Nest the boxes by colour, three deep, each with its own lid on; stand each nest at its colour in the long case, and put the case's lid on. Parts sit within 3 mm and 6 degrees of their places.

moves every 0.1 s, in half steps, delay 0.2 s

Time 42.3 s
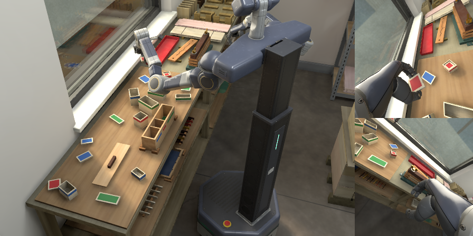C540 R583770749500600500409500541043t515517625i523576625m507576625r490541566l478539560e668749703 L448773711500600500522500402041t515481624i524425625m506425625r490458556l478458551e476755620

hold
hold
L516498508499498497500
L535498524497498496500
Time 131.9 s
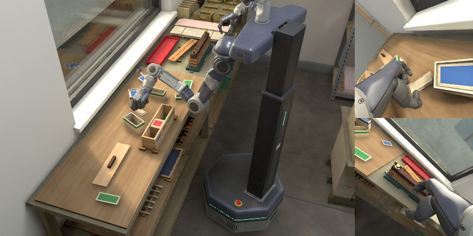C540 R574771787500600500403500525043t515517625i523576625m507576625r490541566l478539560e665749754 L443818653500600500569501572028t516483607i516424608m506457574r490460566l478461560e523792629

hold
L502524496
L503546495
L503540495
L502524496
L501512498
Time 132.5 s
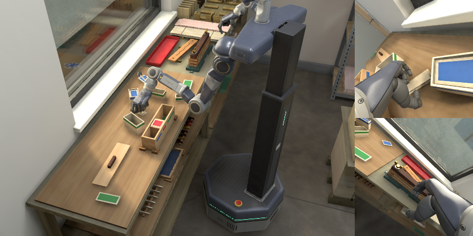C540 R574771787500600500403500525043t515517625i523576625m507576625r490541566l478539560e665749754 L443824652500600499569501572028t516483607i516424608m506457574r490460566l478461560e525792628

L501508498
hold
L501504498i500499500
hold
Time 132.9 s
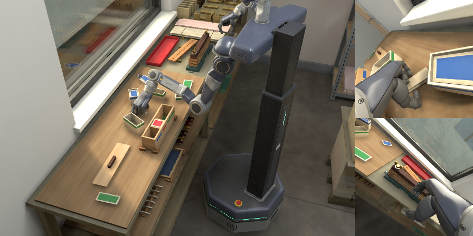C540 R574771787500600500403500525043t515517625i523576625m507576625r490541566l478539560e665749754 L443826652499600500569501572028t516483607i516424607m506457574r490460566l478461560e526793628

hold
Lt500495500i500506500
Li501510500
Li501505500
Li501505500
Lt500501500i500501500
